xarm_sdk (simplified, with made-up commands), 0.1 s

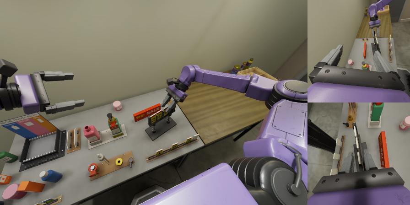R 463 -235 1047, -15 63 -76, 97 23 0, 32. L 485 106 1280, 33 -84 -44, -90 -14 -41, 94. Base. Camera 122 -29 1555, 60 -24 -76, -37 -93 0
right.set_servo_cartesian([463.4, -234.6, 1047.0, -179.8, -40.6, 103.2])
right.set_gripper_position(288)
left.set_servo_cartesian([485.5, 106.2, 1279.9, -136.7, -53.2, -118.2])
left.set_gripper_position(850)
base.move(0.0, 0.0, 0.0)

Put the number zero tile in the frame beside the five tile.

right.set_servo_cartesian([463.5, -234.6, 1056.9, -179.8, -40.6, 103.2])
left.set_servo_cartesian([485.5, 106.4, 1279.9, -136.9, -53.3, -118.0])
base.move(-0.1, 0.0, 0.0)
